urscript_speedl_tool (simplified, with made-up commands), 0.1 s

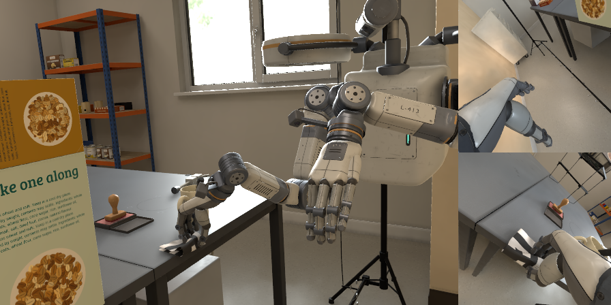R -114 383 934, -6 100 4, -86 -8 51, 27, tips 15 28 123, 21 70 125, 4 70 124, -12 68 122, -28 69 109. L 150 245 641, 0 100 0, 54 0 84, 96, tips 15 12 123, 21 -106 124, 4 -106 125, -13 -107 122, -28 -104 102. Camera 1136, -1 17 98, 100 7 0

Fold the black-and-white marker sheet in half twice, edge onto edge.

right: speedl(in_tool([0.000, 0.000, 0.000, 0.00, 0.00, 0.00]), a=5)
right: rq_move(232)
right: set_thumb([0.002, 0.014, 0.005])
right: set_index([0.001, -0.013, -0.005])
right: set_middle([0.000, -0.015, 0.001])
right: set_ring([0.000, 0.000, 0.000])
right: set_little([-0.002, -0.011, 0.000])
left: speedl(in_tool([0.000, 0.000, 0.000, 0.00, 0.00, 0.00]), a=5)
left: rq_move(0)
left: set_thumb([0.000, 0.000, 0.000])
left: set_index([0.000, 0.000, 0.000])
left: set_middle([0.000, 0.000, 0.000])
left: set_ring([0.000, 0.000, 0.000])
left: set_little([0.000, 0.000, 0.000])
